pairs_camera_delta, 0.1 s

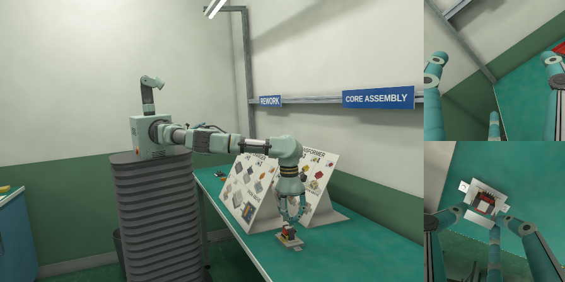R 268 258 918, 9 98 15, 23 13 -97, 32, tips 0 -53 147, 7 6 147, -8 5 147. L -55 -47 1932, 100 -3 8, 8 19 -98, 142, tips 0 82 147, 71 -41 147, -71 -41 147. Base. Camera 520, -9 -98 -16

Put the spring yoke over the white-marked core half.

R: position x=+1 y=+4 z=+0 rotation rx=-0.1 ry=+0.0 rz=-0.1 grip=-3 thumb thumb_x=+0 thumb_y=+2 thumb_z=+0 index index_x=+0 index_y=-1 index_z=+0 middle middle_x=+1 middle_y=-1 middle_z=+0 | L: position x=+0 y=+0 z=+0 rotation rx=+0.0 ry=+0.0 rz=-0.1 | base forward=+0 left=+0 turn_left=+0.0
